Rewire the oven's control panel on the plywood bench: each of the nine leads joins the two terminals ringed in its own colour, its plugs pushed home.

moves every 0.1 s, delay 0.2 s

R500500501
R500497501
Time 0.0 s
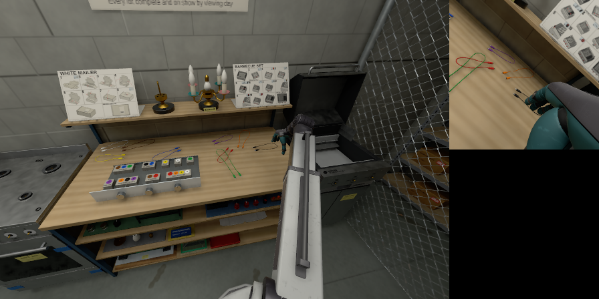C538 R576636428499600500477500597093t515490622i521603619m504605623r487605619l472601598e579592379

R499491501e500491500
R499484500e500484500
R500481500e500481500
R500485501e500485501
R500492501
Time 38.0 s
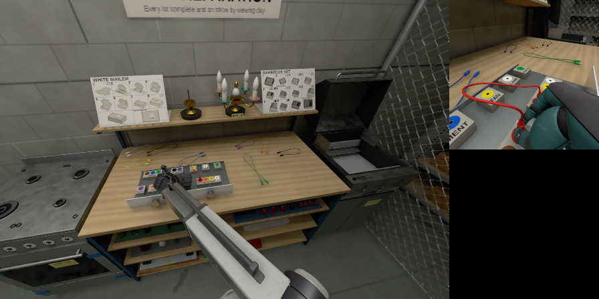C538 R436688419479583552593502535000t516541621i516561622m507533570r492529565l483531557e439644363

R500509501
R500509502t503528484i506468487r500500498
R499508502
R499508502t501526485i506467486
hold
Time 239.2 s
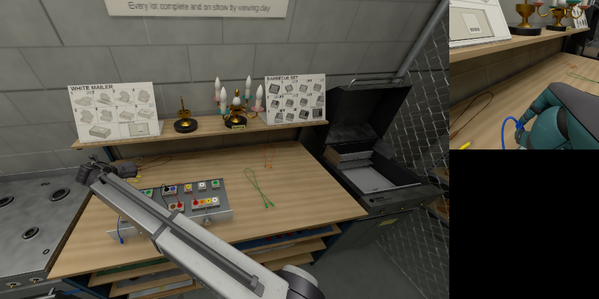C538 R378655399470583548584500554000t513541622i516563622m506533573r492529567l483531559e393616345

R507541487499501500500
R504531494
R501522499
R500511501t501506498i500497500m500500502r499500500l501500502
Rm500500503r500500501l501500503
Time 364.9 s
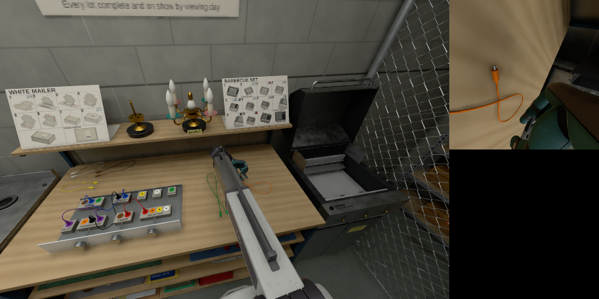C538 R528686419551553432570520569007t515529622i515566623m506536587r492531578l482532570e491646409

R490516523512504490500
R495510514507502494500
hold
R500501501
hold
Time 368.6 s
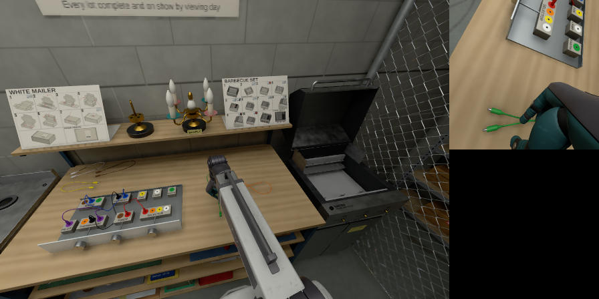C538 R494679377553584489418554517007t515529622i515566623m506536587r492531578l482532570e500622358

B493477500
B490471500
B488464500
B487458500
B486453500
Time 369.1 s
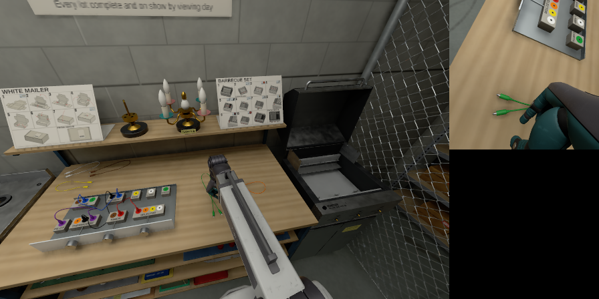C538 R497680378553584489417554516007t515529622i515566623m506536587r492531578l482532570e501623360

B484449500
B482445500
B481442500
B481440500
B481439500
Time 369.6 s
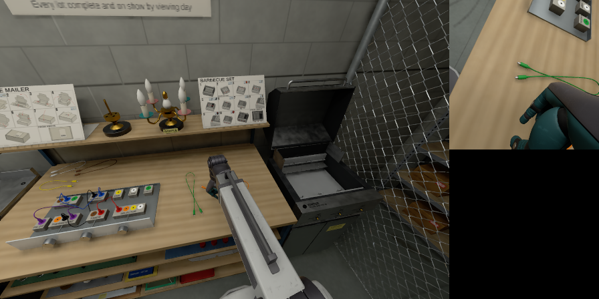C538 R503680376553584488418554518007t515529622i515566623m506536587r492531578l482532570e509622358

B481440499
B481441499
B482442500
B483445500
B484449500
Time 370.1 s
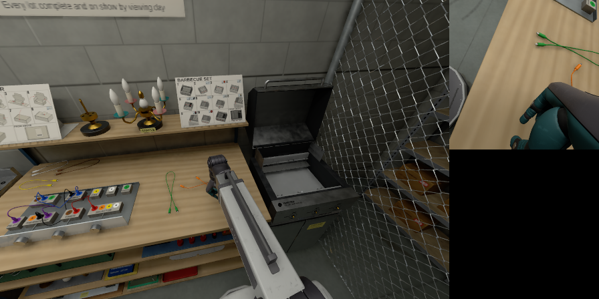C538 R499682376553584489417554517007t515529622i515566623m506536587r492531578l482532570e501625358

B485454500
R499500501 B487459500
B489465500
B491472500
B493479500
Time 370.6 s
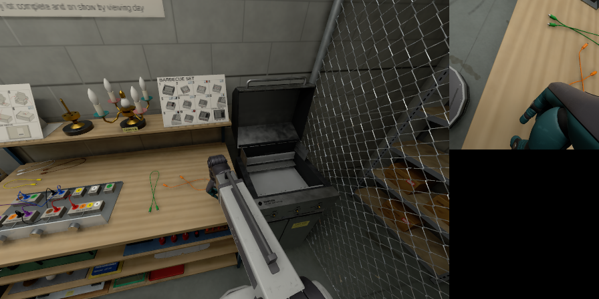C537 R497679378552584488418554518007t515529622i515566623m506536587r492531578l482532570e502622360

B496486500
B498493500
hold
hold
hold
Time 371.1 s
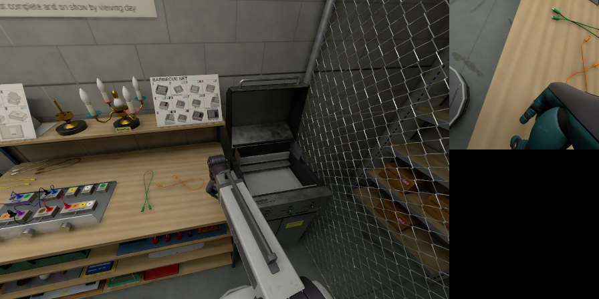C538 R494680381552584488417554518007t515529622i515566623m506536587r492531578l482532570e500622363

hold
R492503507500494504500
R481507515500487508500
R469511523501480513500
R461514529502476516500
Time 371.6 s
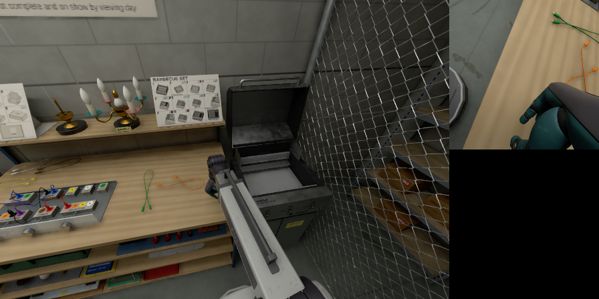C538 R490681384549587493413549510007t515529622i515566623m506536587r492531578l482532570e499623365

R458514530503474518500
R457513530504474519500
R456512529505474520500
R455511530507475521500
R455511532509477522500
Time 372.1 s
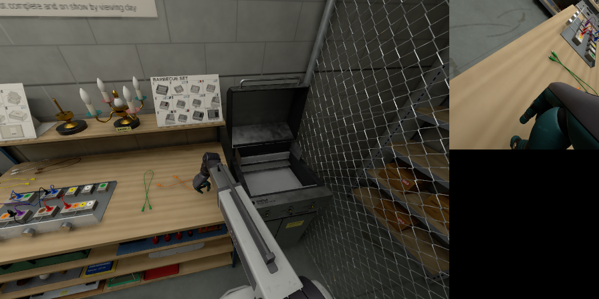C538 R466688400517598515407521469007t515529622i515566623m506536587r492531578l482532570e491631382

R455510534512479522500
R455508535514481522500
R456507536515482523500
R457506538517484523500
R458505539518487523500
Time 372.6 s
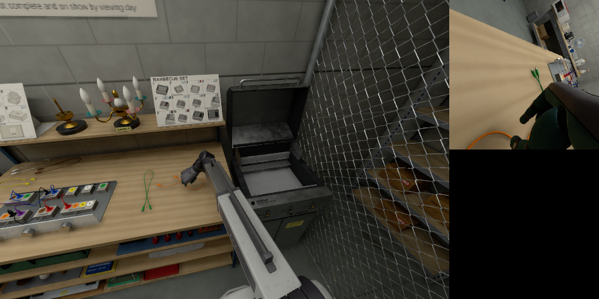C538 R440693418470589533422497437007t515529622i515566623m506536587r492531578l482532570e484643399

R463503537518490521500
R469503533516492518500
R477502526513495513500
R485502519510497509500
R493500510506499505500
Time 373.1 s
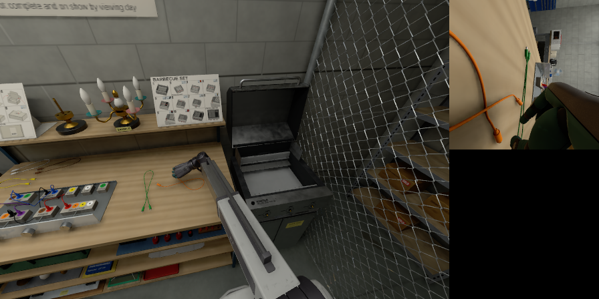C538 R420695433437561548436495423007t515529622i515566623m506536587r492531578l482532570e477657409

hold
R501499500500500501500
hold
hold
hold
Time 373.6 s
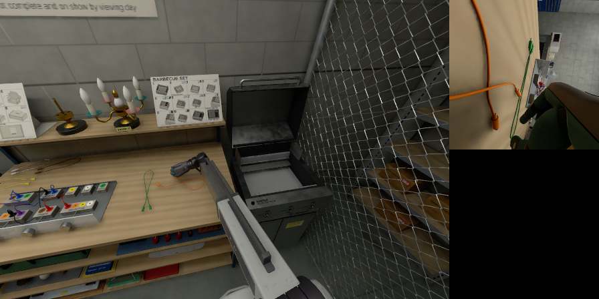C538 R418694439434556550437495422007t515529622i515566623m506536587r492531578l482532570e476658415

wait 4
R503506500
R504513500
R504516500500501500500
R503516500
R502513501
R502510501
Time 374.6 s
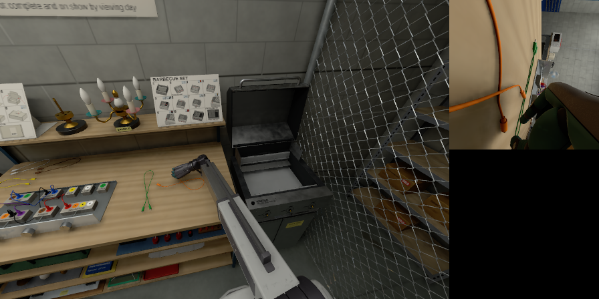C538 R419699439434556550437496423007t515529622i515566623m506536587r492531578l482532570e477663415

R501508500
R501506500
R501504500
R501504500
hold
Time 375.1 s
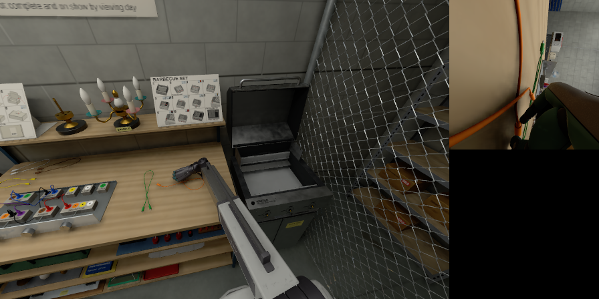C538 R420705435434556551437496423007t515529622i515566623m506536587r492531578l482532570e477668410

hold
Rt503503500i500498500r500500499
Rt503508498i501493499m500499497r500499497l501500498
Rt504513497i502488498m500498496r500499496l501499496
Rt504513496i502488497m500498496r500499496l502499496
R500501501t503511497i502489497m500498496r500499496l502499496
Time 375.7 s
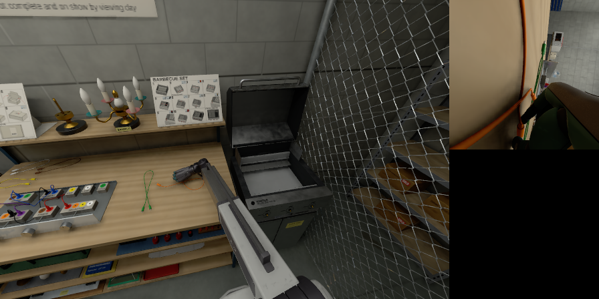C538 R420705439434556551437496423002t513532621i516563622m506536586r492531577l482532569e477668415

R500500501i502490497m500498496r500499496l502500496
R500498501t502509498m500499496r500499496l501499496
R501495501m500499496r500499496l501499496
R501493501t502508498i501493498m500499496r500499496l500499496
R501492501t501504499i500497499m500499496r500499496
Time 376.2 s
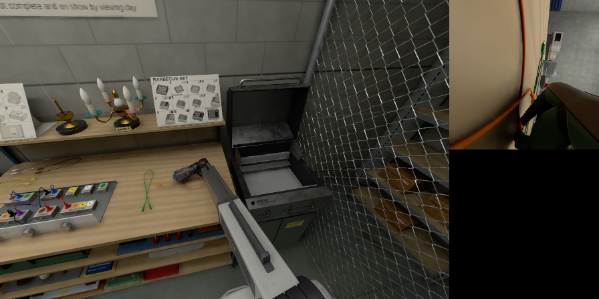C538 R420704439434556551437496423000t514537621i517559622m506533579r492529572l484531562e477667415

R501492501t501503499i500498499m500500497r500500496l500501499
R501494500l500501501
Rm500501500l500501502
Ri500496500r499501500l500501503
hold
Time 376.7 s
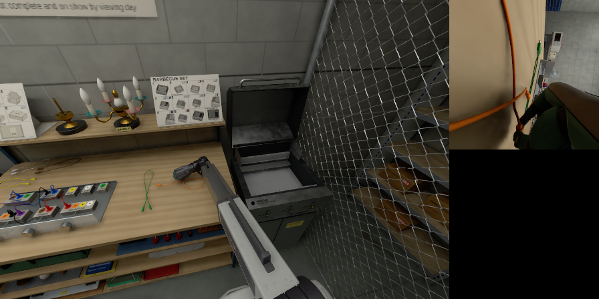C538 R420702435434556551437496423000t515537621i516560621m507532575r492529567l483530559e477665410

hold
R501504501
R501507501t500505499i501495499m500500501r500500499
R500508501
R500507500
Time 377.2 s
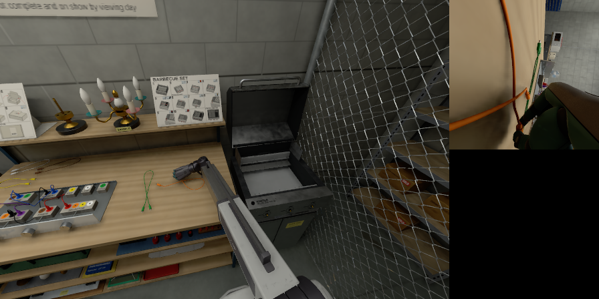C538 R420701439434556551437496423000t515537621i516560622m507533575r492530569l483531561e477665415

R501505500
R501503500
R501502501
Rt502506498i501495499
Rt502507498i501494499m500500499r500500498
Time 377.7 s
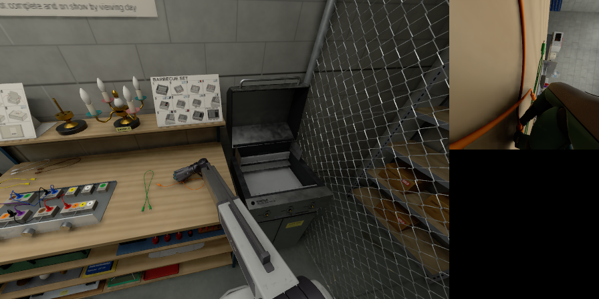C538 R420704439434556551437496423000t513537621i516560622m507533576r492530569l483531561e477668415

Rt502508497i501492498m500500498r500500496l501500499
Rt503511496i502489497m500500496l501500498
Rt503516493i502485495r500500496
Rt504516493i503483495m500499497r500500496l501500498
R501500501t504517493m500499497
R501498501
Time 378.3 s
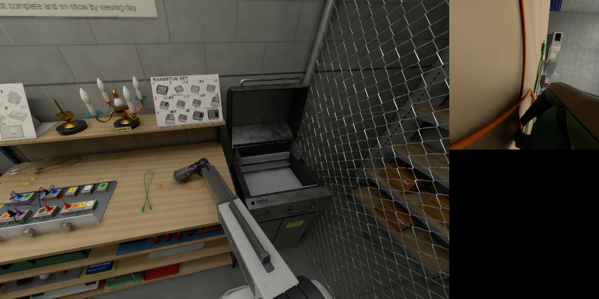C538 R420705439434556551437495423000t513538621i516559622m507533573r492530566l483531559e477668415

R501496501
R501493500t503515494i502487496
R500491500t502510497i500493498r500499498
R500491500t502508497i500495498
Rm500500501r499500499
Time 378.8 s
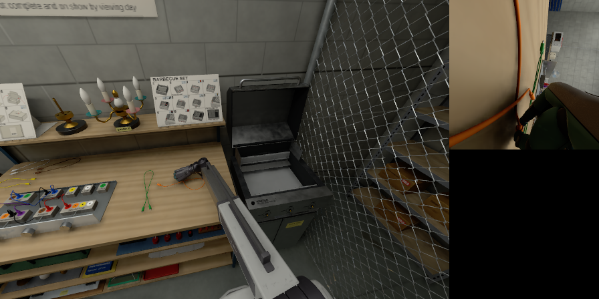C538 R420704435434556551437496423000t513538621i517558622m507532570r492529565l483531557e477667410

R501498501l500500502
hold
hold
hold
R501484499501500500500
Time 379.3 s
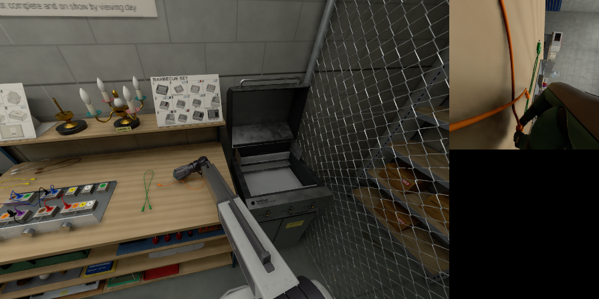C538 R420702435434556551437496423000t513537621i516559622m507532571r492529565l483531557e477665410

R501467498500502500500t502508498i500495499m500501502r500500499l501500502
R501453496492506497500t502507498i500496499m500501503r500501500
R501446494483511494500r500500501l501500503
R498444494479514493500t502506498m500500503r500500501l501500503
R496447494479515493500r500500501l501500503
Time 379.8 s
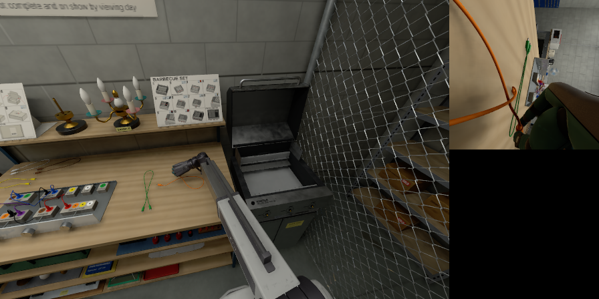C538 R420687434439562550432492427000t514537622i516559622m507533573r492529566l483531558e476647408

R493449494479516493500t502507497i501495499
R491450494479517494500t501509497i501494499r500500499l501500501
R489451494479519495500i501493498m500500498r500500497l501500500
R488451494479520495500t501508497i501494498l501500499
R488451494480520496500t501505498i500496499m500500499r500500498l501500500
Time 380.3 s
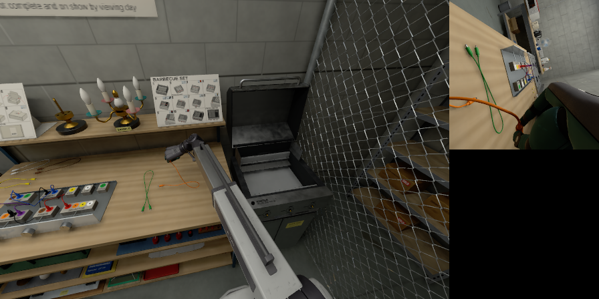C538 R418661434460584537414479453000t514537622i516559622m507533575r492529568l483531560e471622409

R488451494480521497500i501495499m500500501r499500500l501500502
R488452494481523498500t501506498i501494499
R488452494481524498500t501507497i501492498r499500499l501500501
R489452494482524499500t501508497i501491498m500500499r500500497
R489452494482525501500t501510497i501491498m500500497r500500496l501500498
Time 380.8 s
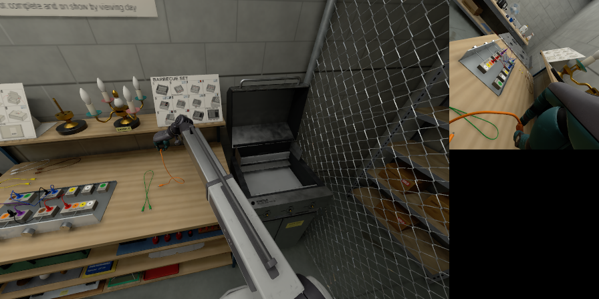C538 R411635430477596515403477497000t514538621i516560622m507533575r492529568l483530560e462596406

R489452494483526502500t502511496i502490497
R490452494483527503500m500500497r500500496
R491452494483527504500l500501499
R491453494484527505500m500500498
R493454495485528507500
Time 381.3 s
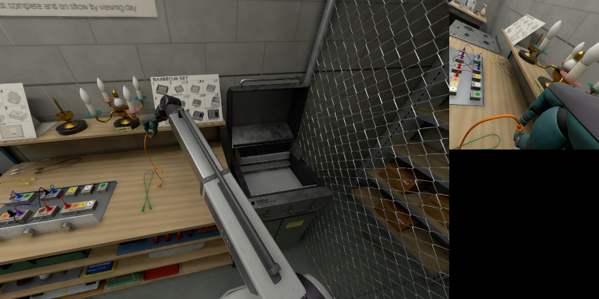C538 R405610426477597492414484548000t514538621i517559622m507533572r492529565l483530558e454573399

R495454495486528508500
R497454497486527509500
R500455499487527510500
R502456500489525510500
R503457500492521510500
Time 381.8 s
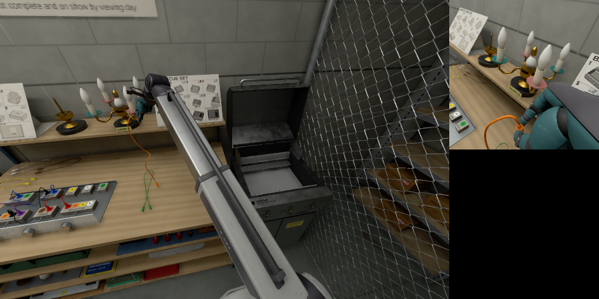C538 R400584422459589482451495587000t514538621i517560622m507533570r492529564l482531557e451552391

R502461500495514508500
R502466500499507505500
R502473501501503503500t502509496i500492498l501500500
R501480501502501502500t502505498i500495499m500500501l501500501
R501489501t502504499i500496499m500500504r499500501l501500504
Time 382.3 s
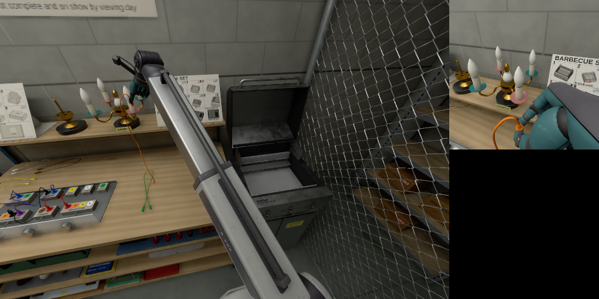C538 R400561422441580488482501598000t514538621i517560622m507533570r492529564l482531557e451534384

Ri501495499m500500505r499500503l501500505
Rt501504499m500500505r499500504l501500505
Rm500501504l501500504
hold
hold
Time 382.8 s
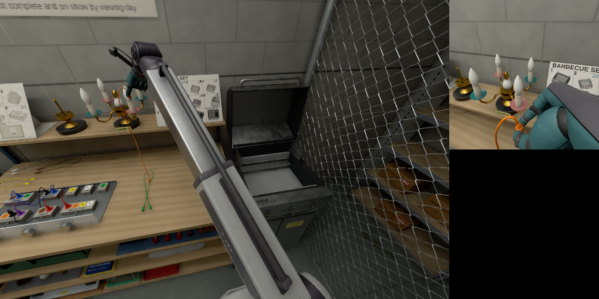C538 R400557422440579489482500598000t514537622i516560622m507533575r492529568l483531561e451532384

hold
hold
hold
hold
hold
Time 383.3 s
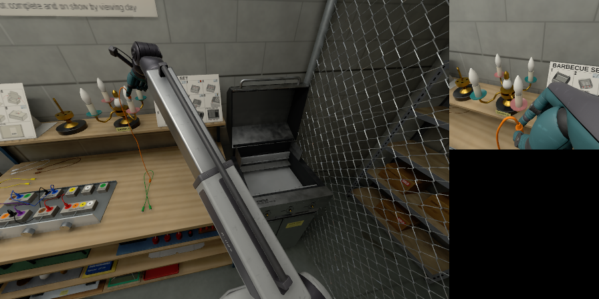C538 R400557422440579489482500598000t514537622i516560622m507534577r492529569l483531562e451532384

hold
R511500499
R521501497500501500500t501507497i501493498
R528501496500502500500m500499498r500500497l501500500
R531502495500503500500t501508497m500499497l501500499
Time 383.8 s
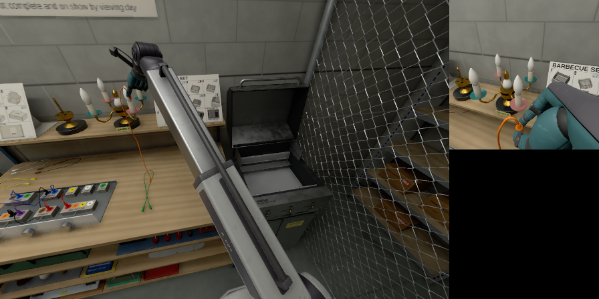C538 R401557422440579489482500598000t514537622i516560622m507534577r492529569l483531562e452532383

R534502496500503500500m500499497
R536501496500504500500
R540501495500504500500m500500498r500500497l501500499
R545502494500504500500
R551503493500505499500t501508497i501492498r500500497
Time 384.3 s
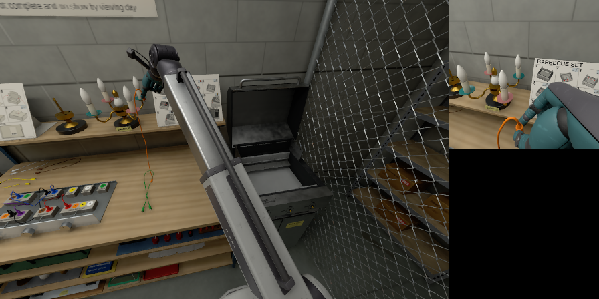C538 R420558419439579493488499599000t514538621i516560622m507533574r492529568l483530560e470534377

R557504491500507499500t501510497i501490498m500500498r500500497l501501499
R562504489500507499500t501512496i501488497
R564505488500508499500t502513495i502487496m500500498r500500497
R565505488500508499500t502515494i502486496
R565506488501509499500t503517493i503485495m500500499l501500500
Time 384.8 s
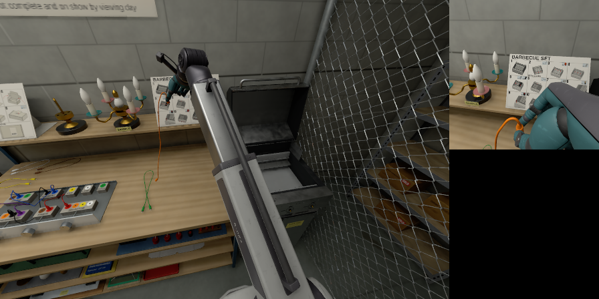C538 R446560414439579500498499600000t514538621i516559622m507533572r492529565l483531558e489537369

R564506488501509499500
R564506487500510499500m500500499
R564506488499510499500
R564506488499511499500
R563507489499511499500
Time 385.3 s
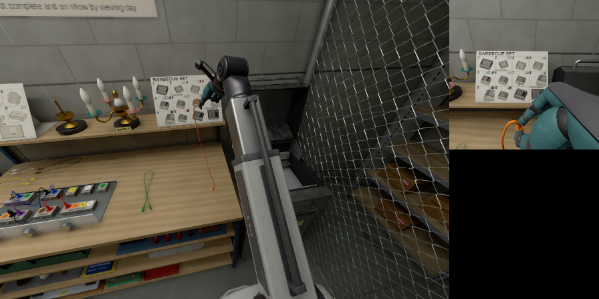C538 R483563407440579512517497599000t513538621i518559622m507533570r492529564l483531557e518542353

R563508489499511498500
R563509489499512498500
R562509489498513499500t505517493
R562507489498513499500
R563506488498513498500
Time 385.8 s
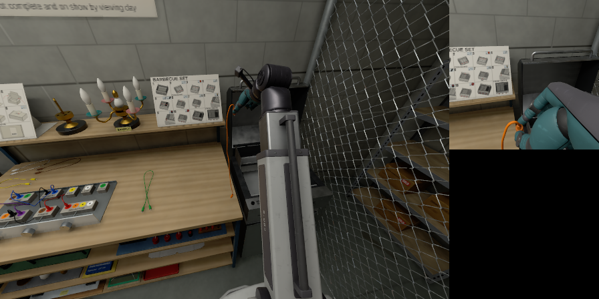C538 R514566401445580522535498594000t512538621i518559622m507533570r492529564l483531557e535546345

R563506488497513498500
R562505488497514499500
R557504488497513500500
R550504488497511500500
R541503490497510499500
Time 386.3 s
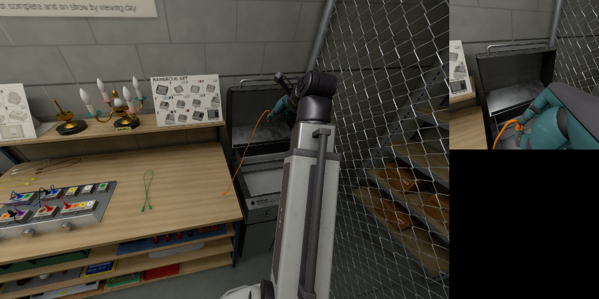C538 R550570393452582533558501581000t513539621i518559622m507533570r492529564l483531557e557548335

R534503491497508499500t506517492i501485495
R531503492497507500500
R530502492498507500500t505515494i500488497
R528500492498507500500t504512495i501490497
R525499494498506500500t502510496
